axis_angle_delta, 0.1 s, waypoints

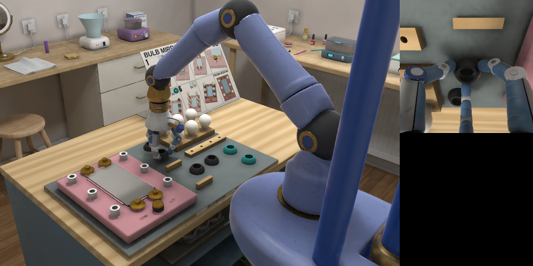R 560 14 37, 0 0 -100, 50 87 0, 40, tips 0 -27 146, 25 15 146, -24 13 146. Base. Camera -315 753 696, 61 -64 -46, -72 -69 1

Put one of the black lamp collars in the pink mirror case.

position: 0.0 2.8 4.2; rotation: -0.33 -0.29 0.90 0.3; gripper: 2.6; thumb: 0.0 1.7 -0.6; index: -2.2 -1.3 -1.0; middle: 2.1 -1.2 -1.0
base: 0.0 0.0 0.0
